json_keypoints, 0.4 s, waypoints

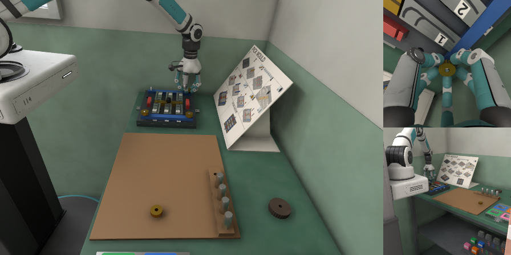R 531 456 57, 0 0 -100, 18 98 0, 29, tips 0 -22 145, 22 -7 146, 13 18 146, -13 19 145, -22 -7 146. Base. Camera 601 -517 502, -3 83 -56, 99 9 8
{"arm": {"points": [531.2, 456.0, 177.2, 526.7, 431.7, 57.2, 535.7, 480.1, 57.1], "thumb": [0.0, -22.4, 145.0], "index": [21.6, -7.2, 145.5], "middle": [13.4, 18.3, 145.6], "ring": [-13.1, 18.5, 145.3], "little": [-21.8, -7.1, 146.0]}, "base": [0.0, 0.0, 0.000]}

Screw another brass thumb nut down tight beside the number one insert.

{"arm": {"points": [531.4, 457.0, 177.4, 546.3, 437.0, 57.4, 516.1, 476.3, 57.4], "thumb": [0.0, -22.2, 144.9], "index": [21.2, -7.3, 145.2], "middle": [13.1, 17.8, 145.5], "ring": [-13.4, 18.8, 145.4], "little": [-21.0, -6.8, 145.5]}, "base": [-0.2, 0.0, 0.000]}
